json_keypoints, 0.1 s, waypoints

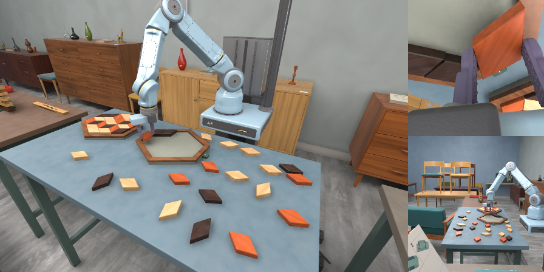R 470 -192 57, 0 0 -100, 86 -50 0, 41. Base. Camera 1046 361 469, -78 -40 -49, -47 88 2
{"arm": {"points": [469.9, -192.2, 176.8, 443.8, -176.9, 56.7, 496.8, -207.8, 56.9]}, "base": [0.0, 0.0, 0.000]}

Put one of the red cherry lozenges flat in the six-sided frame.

{"arm": {"points": [469.2, -196.1, 157.4, 447.1, -183.1, 37.4, 492.2, -209.3, 37.5]}}
